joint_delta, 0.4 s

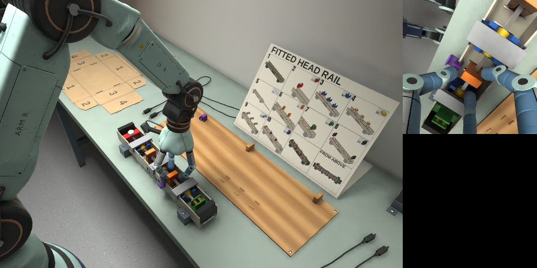R joints 7 24 114 3 46 3, 367 -46 72, -21 4 -98, 95 -21 -21, 37, tips 0 -28 146, 23 13 147, -23 13 147. Torso joints 251. Base. Camera -44 -484 752, 57 46 -67, 61 -79 -2

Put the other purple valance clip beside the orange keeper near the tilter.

R473510434506525611478t500507499i492495497m508495497
